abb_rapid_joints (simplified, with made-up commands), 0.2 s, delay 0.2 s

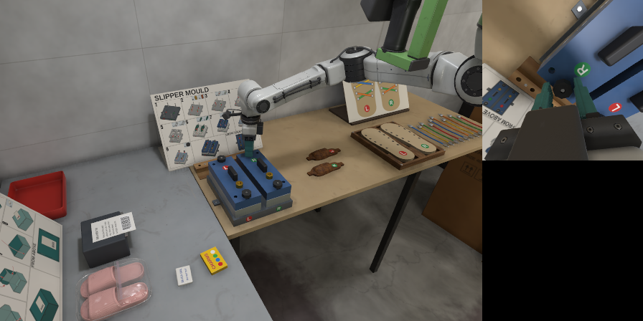R joints -2 79 -105 83 80 -74 -153, 806 360 83, 1 0 -100, -87 49 -1, 38. Torso joints 489. Base. Camera -56 762 717, 75 -32 -58, -39 -92 1
MoveAbsJ [-2.2,79.3,-104.8,83.0,80.5,-74.3,-153.0], v10, fine, tool0;
g_MoveTo 37.7;
Set_torso [489.0];
Set_base [0.0,0.0,0.0];

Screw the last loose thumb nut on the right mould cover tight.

MoveAbsJ [-2.2,79.4,-104.9,82.8,80.7,-74.3,-158.8], v10, fine, tool0;
g_MoveTo 19.7;
